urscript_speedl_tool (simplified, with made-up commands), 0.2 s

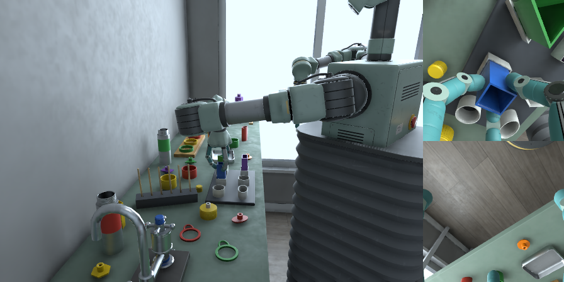R 388 334 1305, 0 100 0, -97 0 -25, 142, tips 0 -82 147, 71 41 147, -71 41 147. L 29 456 1082, 3 100 2, 62 -3 79, 31, tips 0 24 147, 17 -10 146, -23 -13 147. Base. Camera 546, -1 31 95, 100 2 0

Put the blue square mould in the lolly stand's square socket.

right: speedl(in_tool([0.000, 0.000, 0.000, 0.00, 0.00, 0.00]), a=5)
right: rq_move(0)
right: set_thumb([0.000, 0.000, 0.000])
right: set_index([0.000, 0.000, 0.000])
right: set_middle([0.000, 0.000, 0.000])
left: speedl(in_tool([-0.001, -0.002, 0.004, 0.00, 0.00, 0.00]), a=5)
left: rq_move(226)
left: set_thumb([0.000, 0.000, 0.000])
left: set_index([0.000, 0.000, 0.000])
left: set_middle([0.000, 0.000, 0.000])
set_base([0.000, 0.000, 0.00])
